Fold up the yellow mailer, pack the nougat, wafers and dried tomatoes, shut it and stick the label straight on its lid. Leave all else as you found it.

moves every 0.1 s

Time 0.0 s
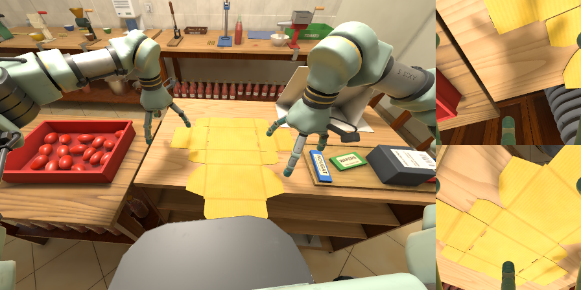C548 R552585324500600500400500491142t500418647i571541647m429541647e616547304 L454595361500600500600500509142t500582647i571459647m429459647e405537309

R499499499 L499499499
R499496499 L500496498
R499489499e499491501 L500489498e502492501
R500480498e499482501 L500480498e502483501
R500472498e499475501 L499472499e502475501
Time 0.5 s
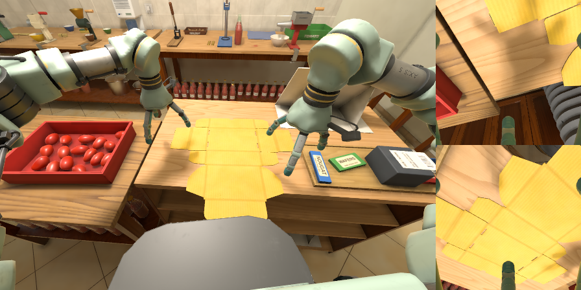C548 R552584323500600500400500491142t500418647i571541647m429541647e616546304 L454594360500600500600500509142t500582647i571459647m429459647e405536308

R499471498e499474501 L499471499e503474501
R499475499e499476501 L499475499e503477501
R499483499e499482501 L500482499e502483502
hold
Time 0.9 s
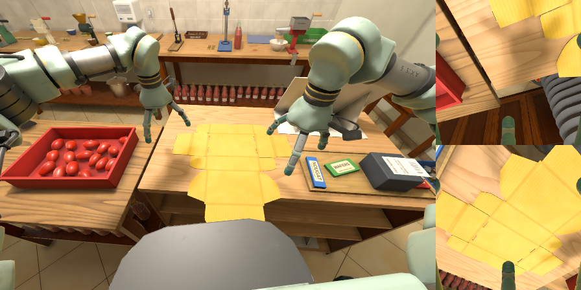C548 R552584324500600500400500491142t500418647i571541647m429541647e616546304 L454594361500600500600500509142t500582647i571459647m429459647e405536309

hold
L499501498
hold
hold
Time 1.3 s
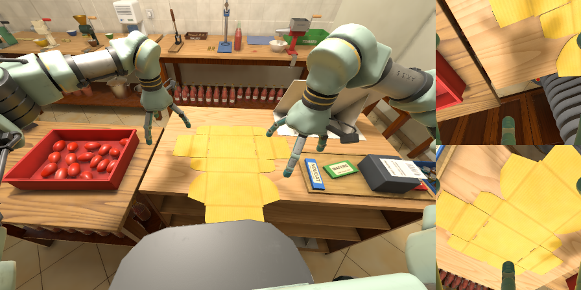C548 R552585323500600500400500491142t500418647i571541647m429541647e616547304 L453595361500600500600500509142t500582647i571459647m429459647e405537309

hold
B500500497
B499501484
R500498499 B497501466
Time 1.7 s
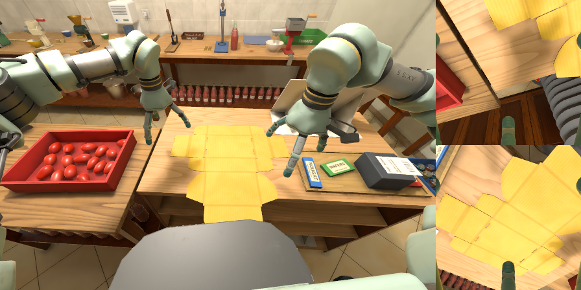C548 R552585323500600500400500491142t500418647i571541647m429541647e615547306 L454595360500600500600500509142t500582647i571459647m429459647e405537307

B496502452
B496502449
B497501456
B498500472
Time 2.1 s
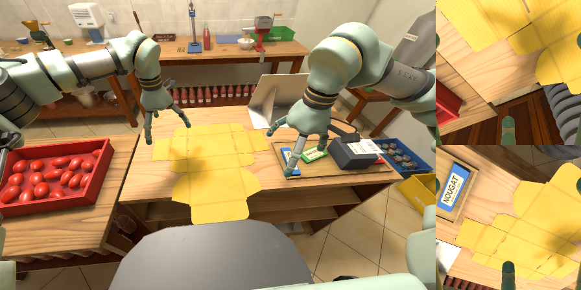C548 R552585324500600500400500491142t500418647i571541647m429541647e614547306 L453595361500600500600500509142t500582647i571459647m429459647e404537308

hold
hold
hold
hold
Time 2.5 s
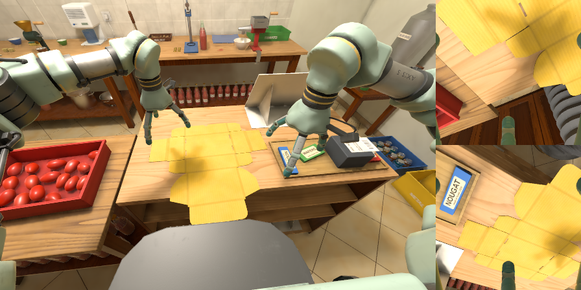C548 R552585324500600500400500491142t500418647i571541647m429541647e616547304 L453595361500600500600500509142t500582647i571459647m429459647e406537308

hold
hold
hold
hold
hold
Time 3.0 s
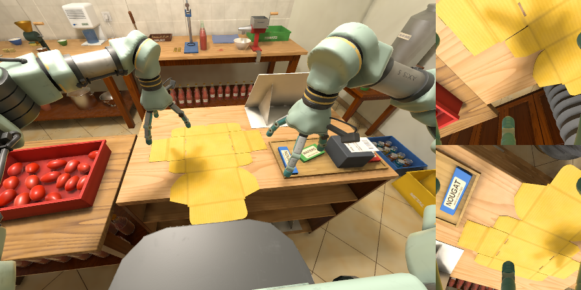C548 R552585323500600500400500491142t500418647i571541647m429541647e616547304 L453595361500600500600500509142t500582647i571459647m429459647e405537309

R496502501500500501500t500507500i494496500m506496500 L500501497500492499500t500492500i493504500m507504500
R494505503500501503500t500512500i490494500m510494500 L503503494500481497500t500488500i489506500m511506500
R490510506500501504500t500511500i490494500m510494500 L505507490500468495500t500489500i490506500m510506500
R486514509500501506500t500509499i491495499m509495499 L506510488500458494500t500492500i491505500m509505500
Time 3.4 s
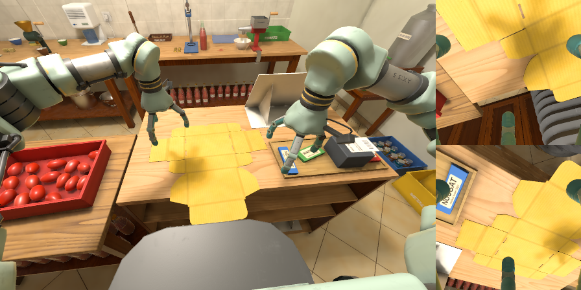C548 R550587325497600500400497492125t500429647i561535647m439535647e615549305 L455596359503600500596497529125t500571647i561465647m439465647e403539308

R484517511500501507500t500506500i497498500m503498500 L507512487499452493500t500494500i496502500m504502500
R484517511500502507500t500505500i496498500m504498500 L508512487498450492500t500495500i496502500m504502500
R484517511500502507500t500498501i494497501m506497501 L508511487496450492500t500502501i495503501m505503501
R484517511501502507500t500510502i478487500m522487500 L508511486495450492500t500490502i479512500m521513500
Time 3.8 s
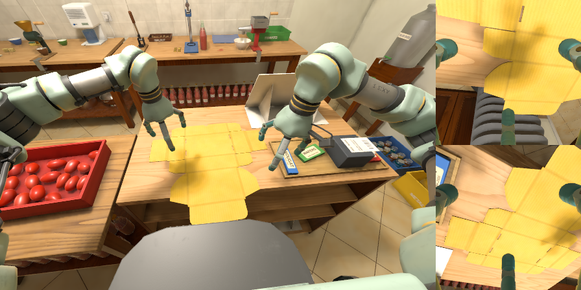C548 R544594329488599499401488494112t500435647i555532647m445532647e614556306 L458601355512599502560491580113t500565647i555468647m445468647e399548306

R484517511501501507500t500502500i500500499m500500499e497514502 L508511486494450492500t500498499i500500499m500500499e493531496
R485517512500501507500t500513499i488493499m512493499e494519503 L508512486493450492500t500487499i487508499m513507499
R485517512500501507500t500496498i510506499m490506499e493522503 L508512487491450491500t500504498i510494499m490494499
R484517512500502507500e492525503 L508512487490450491500
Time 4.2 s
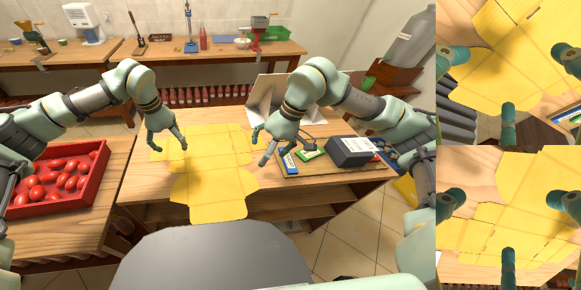C548 R538600334479598499402479495091t500443647i545526647m455526647e612563307 L461606350520598504499496600091t500557647i545474647m455474647e395560304

R484516511500502507500 L508512487489451491500
R484516511500502507500t500498500 L508511487489451491500t500502500
R485517511500501507500i502501500m498501500 L508512487488452490500
R485517511500501507500 L509512486486452490500
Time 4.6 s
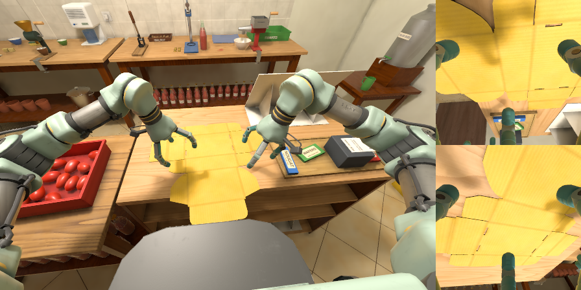C548 R532607339471596500404471498110t500437646i554531647m446531647e609571308 L465610346529596506441513580110t500564647i555468647m446468647e393571301

R485517511500501507500 L509512486485452490500
R485518511500502507500 L509512487484452490500
R484517512500502508500 L509512487483453490500
R485516511500501507500 L508511487482455489500
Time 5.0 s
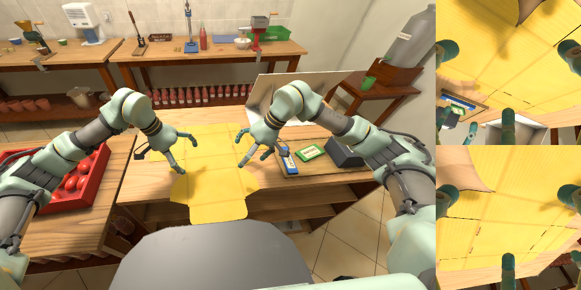C548 R526614344462592500408462499111t500437647i555532647m445532647e606578308 L468615341537592507410534527111t500563647i555468647m445468647e393583297

R488513509500501506500 L506509489485463491500
R491510506500501504500 L505507492489473493500
R494505503 L503503495493485496500
L501501497497493499500
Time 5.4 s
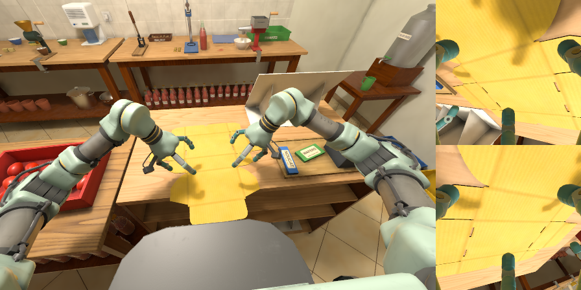C548 R522618347457590500410457500111t500437647i555532647m445532647e604583308 L471618338543590508411544486111t500563647i555468647m445468647e394592293

L500499499
hold
hold
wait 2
R500498498 L500498498
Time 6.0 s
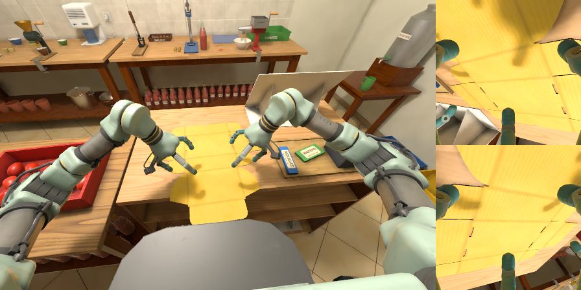C548 R522618347457590500410457500111t500437647i555532647m445532647e604583308 L471618338543590508411544484111t500563647i555468647m445468647e394592293

R500497498 L500497498
R500497498
hold
hold
R500505499 L499506498
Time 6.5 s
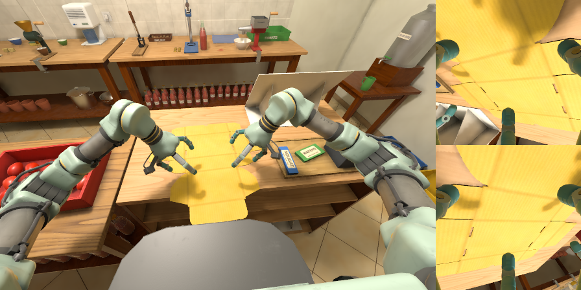C548 R522618347457590500410457501111t500437647i555532647m445532647e604583308 L471618338543590508411544484111t500563647i555468647m445468647e394592293

R499513499 L499513498
R499522499 L499522498
R499526499 L499526499
R499524499 L499525499
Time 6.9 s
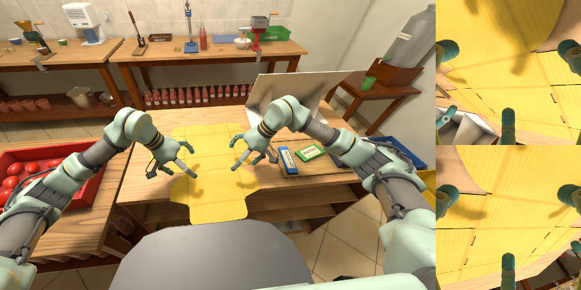C548 R522625347457590500410457500111t500437647i555532647m445532647e603586307 L470625338543590508411544484111t500563647i555468647m445468647e394596291

R498520499 L500520499500499500500e505515492
R498514499 L501514499
R499510499 L501510499
hold
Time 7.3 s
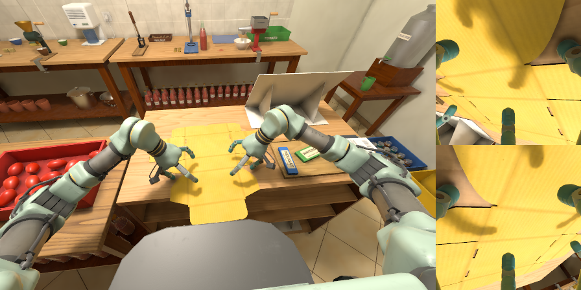C548 R522632347457590500410457501110t500437646i555532647m445532647e603590305 L470632338543590508412543483110t500563646i555468647m445468647e396600289

R499503499
R499503499500500501500 Lt500502500
Rt500498500
Lt500503500
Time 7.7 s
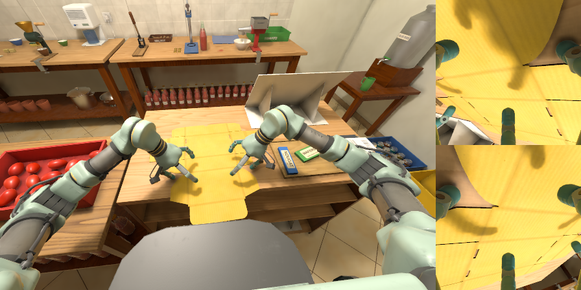C548 R522632348457590501410457501110t500438646i555532647m445532647e603590306 L470632339541591508411542483109t500562646i555468647m445468647e396600289

R498502499
R496501500t500497501 L504502500
R493500500 L506501502t500503501
R489500501 L509500504t500503501
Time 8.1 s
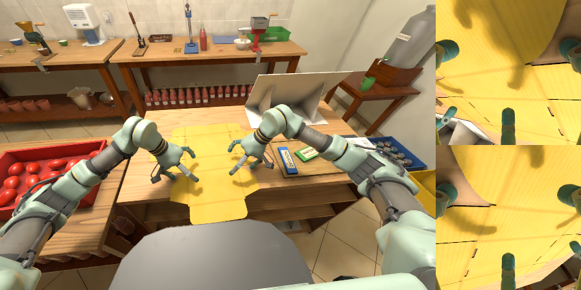C548 R521631348458591501409458501112t500434647i555532647m445532647e602590307 L471632339541591508411542482112t500565646i555468647m445468647e396600290

R486501502500500502500 L512501506501500498500
R484501502 L512501507
R482501501t500502500 L509502506t500498500
R479502498t500503500 L498502501t500497500
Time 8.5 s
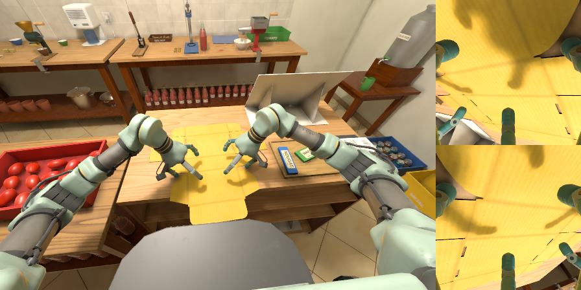C548 R515631349457590501410457501112t500434647i555532647m445532647e598590309 L474631341541591508411542482113t500566646i555468647m445468647e399600292

R475501495t500503500 L486502496t500496500
R473501494t500503500 L477501493
R470501497500501501500 L473500491
R470501506500502501500 L475500486500501499500
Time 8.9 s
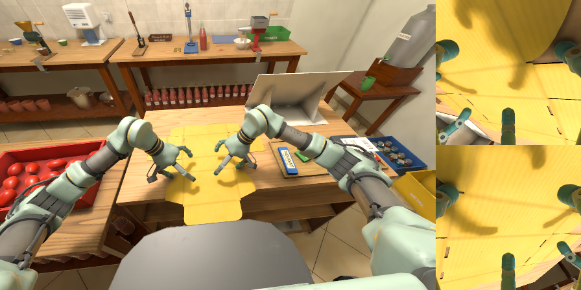C548 R505632348457590501410457501111t500436646i555532647m445532647e591592312 L467632339542590509411543483108t500560647i555468647m445468647e394600288

R471500516500503501500 L480500482500502499500t500504500
R475500526500504502500 L490500479500503499500
R479500532500505502500 L499500478499503499500t500505500
R482500534500506501500t500501501 L506501479499503499500t500505500
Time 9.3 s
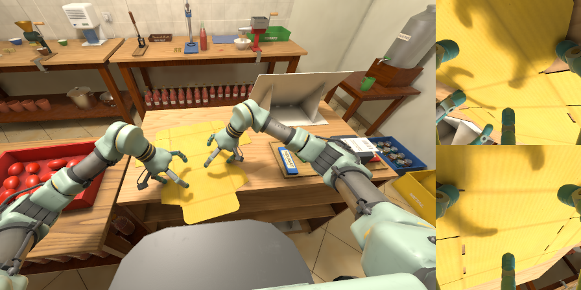C548 R497632358457590502410457507110t500437646i555532647m445532647e581591317 L463632332543590508411544486110t500562647i555468647m445468647e389600283

R483500535501507501500t500501501 L510501481
R483500535501509501500 L513501483499502499500t500504500
R483500535501511502500 L516502485
R484499534501513503500 L519502487499501499500
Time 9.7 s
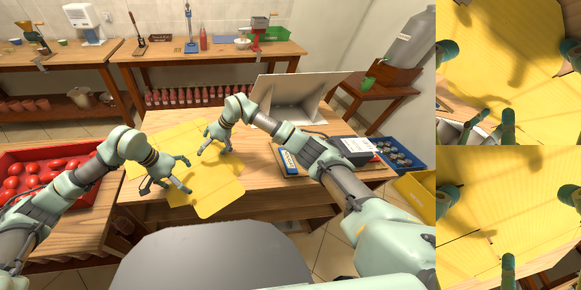C548 R491631371457590507412457517110t500438647i555532647m445532647e570589321 L468631327543590507411543488112t500565647i555468647m445468647e390601283

R484499535502514504500 L522502489
R484499535503515505500t500499500 L525502492
R484498534503516505500 L529502494t500499500
R484498534503517505500 L533502497t500498501
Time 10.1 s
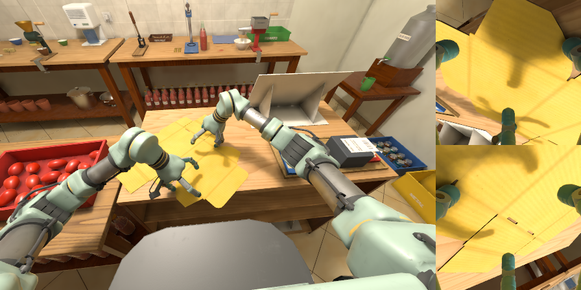C548 R485631384456588518418452533110t500437647i555532647m445532647e560588322 L476631325542591506410542488113t500568646i555468647m445468647e395602286

R483499533503517505500t500499500 L537502499t500496501
R483499530503516505500 L539502502
R483499526503514505500t500499500 L540502504t500495501
R484499522503512505500 L541502506t500495501
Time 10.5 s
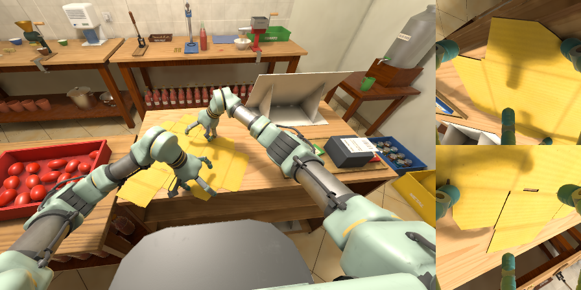C548 R479630395456585529429447546110t500437647i555532647m445532647e550586323 L489631326542591506410542488112t500566647i555468647m445468647e405604293

R486499517503510504500t500498500 L540502508t500495501
R489500512502507503500 L534501507
R492500508501505502500 L526501505t500497500
R495501504 L515501503e509500504
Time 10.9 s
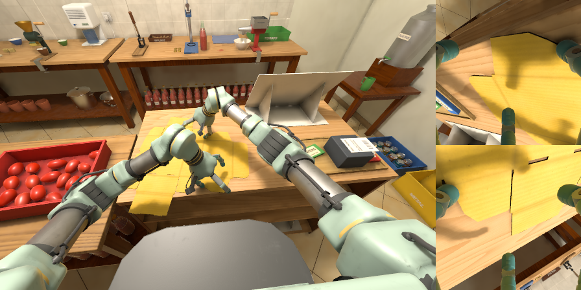C548 R475630400457584533434445551111t500436646i555532647m445532647e542584323 L500632329542590506410543488109t500562647i555468647m445468647e416604298

Le502500502
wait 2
Lt500501500
R500500499 L501500499
R500497499 L501497499t500502501
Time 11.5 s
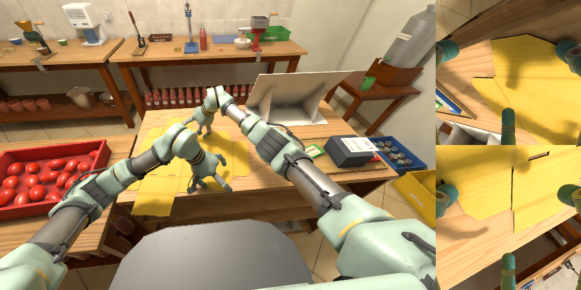C548 R474629401457584534434445552111t500436646i555532647m445532647e541583323 L501631329543590506411543488109t500561646i555468647m445468647e416603299

R500492499 L501492499
R501482499 L500481499t500502500
R506472498t500501501 L495473499
R525472497501500501500t500501500 L475473501
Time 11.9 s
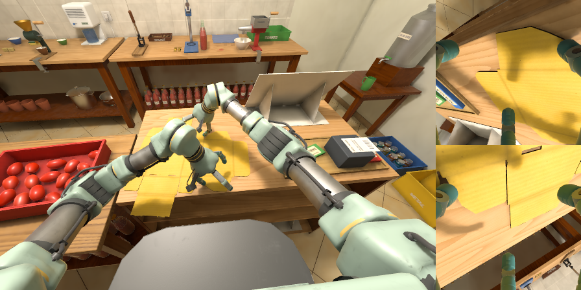C548 R475624400456583534435445551111t500435647i555532647m445532647e543582323 L501626328544590506411544488110t500563647i555468647m445468647e416600300

R545480494501498501500 L454481504500499500500
R558489485500492499500 L439488513500498500500
R557494473499486497500 L437493523500496500500
R550498458497479494500 L442496536500494500500
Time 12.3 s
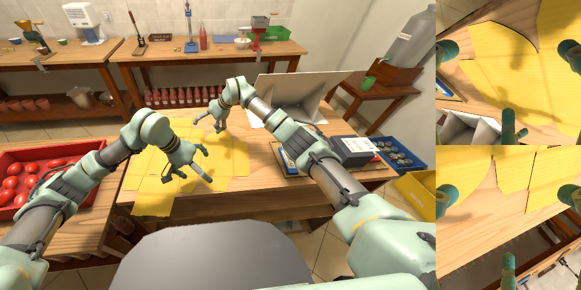C548 R493619396455584531430445546111t500436647i555532647m445532647e563583323 L481621333544590507411544486111t500564647i555468647m445468647e401595295

R540501445496474493500 L449498546500492500500
R529502435496472493500 L459499554500491500500
R520502431497472494500 L468499560500489500500
R510501428497475495500 L480498564501485500500
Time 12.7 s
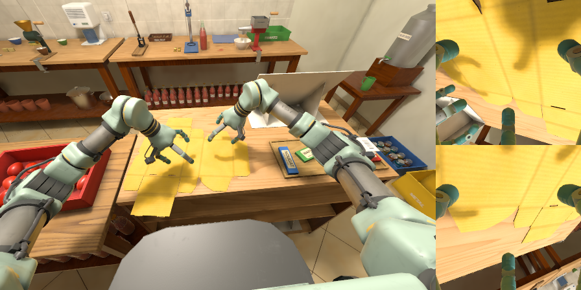C548 R505620373455588513414453521111t500436647i555532647m445532647e582584319 L465621353543590511414544475111t500564647i555468647m445468647e396590295

R501501428498479496500 L488497567503481499500
R490500429498483498500 L498496569504475496500
R480500432499487499500 L506495569505471494500
R468499437499490500500 L518495566506469493500e544498522
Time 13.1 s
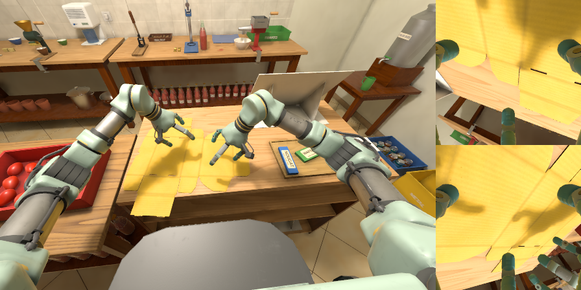C548 R502620347456590502410456502111t500436647i555532647m445532647e589586315 L462620379542587526426549454111t500564647i555468647m445468647e407588303

R459500442499492500500 L528495561507471493500e549497522
R451501453499494500500 L540497553507476494500
R448504464 L549501543506481495500
R450507478500498500500 L555505531504488497500e557490516
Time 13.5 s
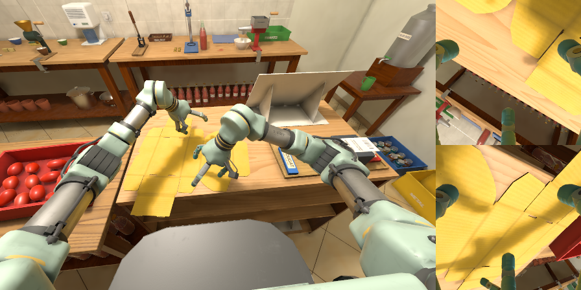C548 R486621329457590498410457495111t500436647i555532647m445532647e577590318 L475619400537581544448558437111t500564647i555468647m445468647e426586311

R456509489 L554508520503493499500
R465509496 L546507512
R475507498 L536506507
R486503499 L521503503
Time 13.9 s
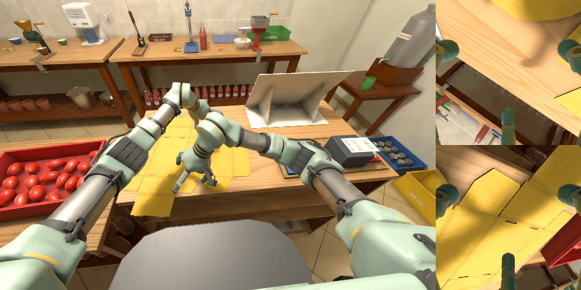C548 R472625327457590497410457494111t500436647i555532647m445532647e563592319 L491623407535580548452560435111t500564647i555468647m445468647e442583314

hold
hold
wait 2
R500499499
hold
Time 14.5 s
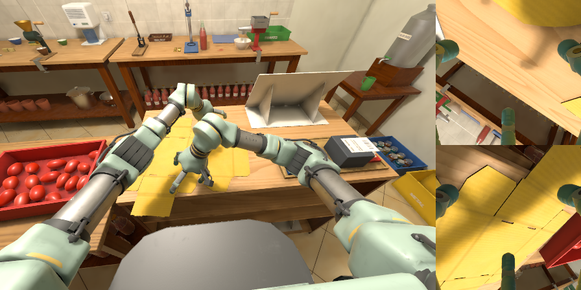C548 R470626327456590497410456494111t500436647i555532647m445532647e562593319 L494623408535580548452560436111t500564647i555468647m445468647e444583314

R500502499 L500501498
R500508499 L500507498
R500513500 L499512497
R499516502 L499515496
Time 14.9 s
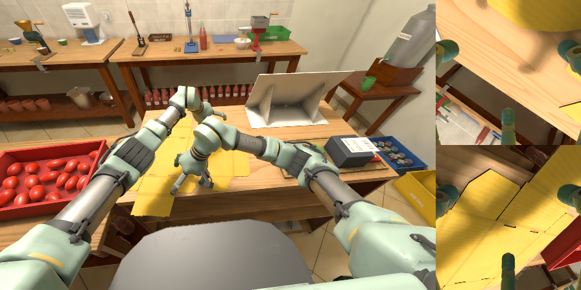C548 R470629327456590497410456494111t500436647i555532647m445532647e562594318 L494627408535580548452560436111t500564647i555468647m445468647e445584314

R499513505500501500500 L497512493
R498506509500502500500 L495507489
R503502510 L490502488
R511501508 L484501492
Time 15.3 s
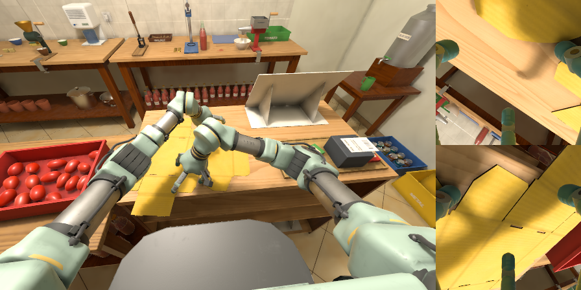C548 R470631331457590498410457496109t500439647i555532647m445532647e562596318 L492629405535580549452560436108t500560647i555468647m445468647e441588313

R520501506 L478501496t500504500
R525501506t500496500 L476500498
R528501510500501501500t500495500 L473500497t500506499
R530500516500502501500t500494500 L470500497t500507499
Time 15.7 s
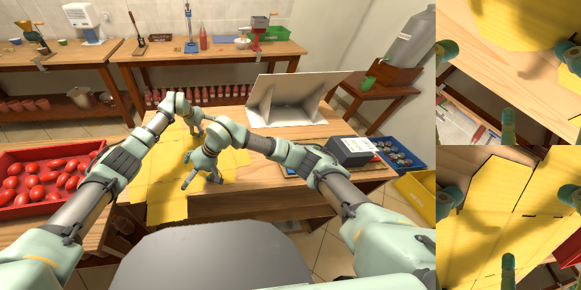C548 R479631334456590498410456496108t500441647i555532647m445532647e569595317 L483629404535580549452560436109t500561647i555468647m445468647e435589311

R530500522500503500500t500493499 L469501496t500507499
R529501526500503500500t500492499 L469501495
R526501528500504500500t500492499 L471501493500501500500t500506499
R525501530500504500500 L473501491499502500500t500507499
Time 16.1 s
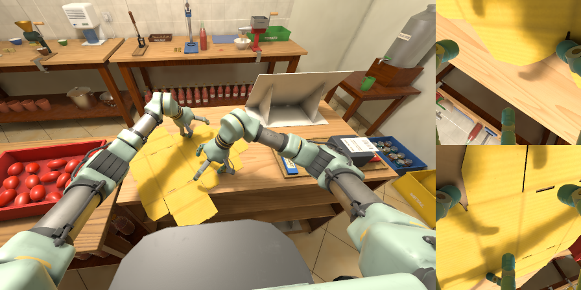C548 R489631343457590500410457501110t500438647i555532647m445532647e577594316 L472629403536580548452560436110t500562646i555468647m445468647e426590310

R523501531500504500500t500492499 L477502488499504500500
R523501533500504501500 L481502484498506501500t500507500
R521501533500504501500 L485503481498508502500
R520501534501504501500 L488503478497509502500
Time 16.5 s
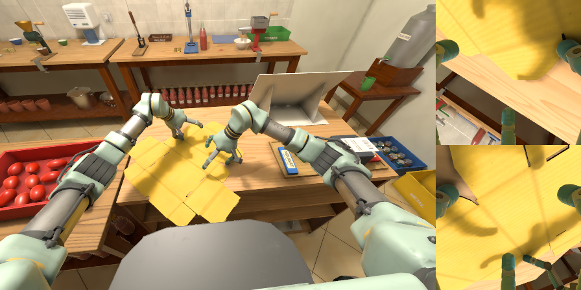C548 R497631355457590502410457505111t500436646i555532647m445532647e581591317 L466629398538582544446558439110t500563647i555468647m445468647e419591307

R518501534501505501500 L492504476497511502500
R517501535501506501500t500494500 L496504473497512503500t500507499
R516501535501507501500 L500504471496513503500
R516501535501510501500t500495500 L504505470496514504500t500508499
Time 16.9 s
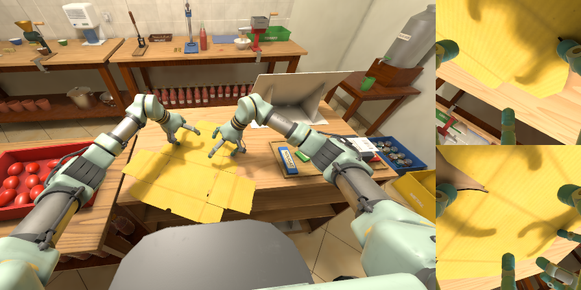C548 R503631368457590506411457513112t500434646i555532647m445532647e581588318 L464630388540585535435553446110t500563647i555468647m445468647e412591305

R515502534501511502500t500496500 L509505469496515504500
R514501531501512503500t500497500 L513505467496516504500
R512502522501509503500t500497500 L515505466496516504500
R509502509501503501500t500497500 L514505467496515504500
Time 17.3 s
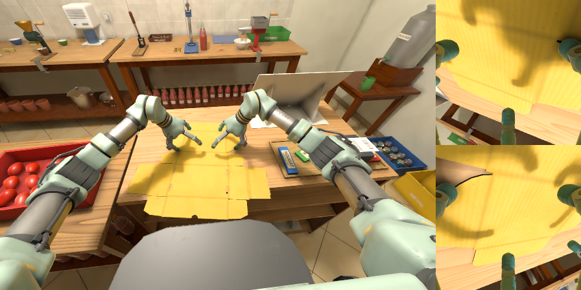C548 R508631378456589511414455524112t500435647i555532647m445532647e579587319 L468630377540589523422547458112t500565647i555468647m445468647e409590304

R506503495501497500500t500498500 L512505470497513503500
R504503484501493499500 L509504474498511501500t500505499
R503503477500490499500 L507504476499510500500t500504499
R503502474500490499500 L505503477499509499500t500503500
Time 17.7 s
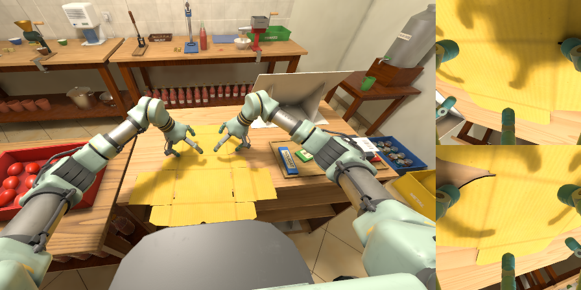C548 R509631373457590508411457516110t500437647i555532647m445532647e582587318 L471631368540590516415543469113t500567646i555468647m445468647e407589302

R502502475499491500500 L504503479499507499500t500502500
R501502479499494501500t500495499 L503503483499505498500t500501500
R500502485499496501500 L502503488
R500502491 L501503492t500501500
